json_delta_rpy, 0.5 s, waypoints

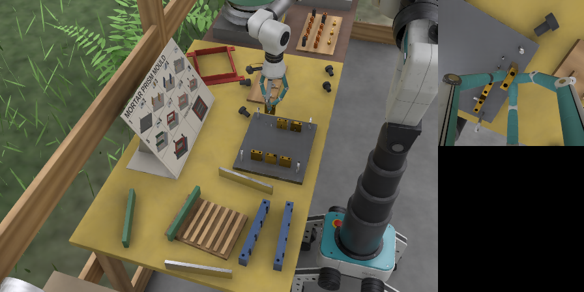R 420 -122 92, 0 3 -100, -6 -100 -3, 6, tips 0 -13 199, 5 6 197, -4 6 197. Base. Camera 227 1022 1166, 22 -63 -74, -96 -28 -4

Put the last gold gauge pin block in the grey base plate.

{"arm": {"position": {"x": -1.6, "y": 21.9, "z": -15.1}, "rotation": {"roll": 0.7, "pitch": -0.3, "yaw": 1.1}, "grip": 0.06, "thumb": {"thumb_x": 0.0, "thumb_y": 20.6, "thumb_z": -7.8}, "index": {"index_x": -15.7, "index_y": -13.0, "index_z": -8.8}, "middle": {"middle_x": 16.1, "middle_y": -14.9, "middle_z": -9.0}}, "base": {"forward": 0.0, "left": -0.1, "turn_left": 0.0}}
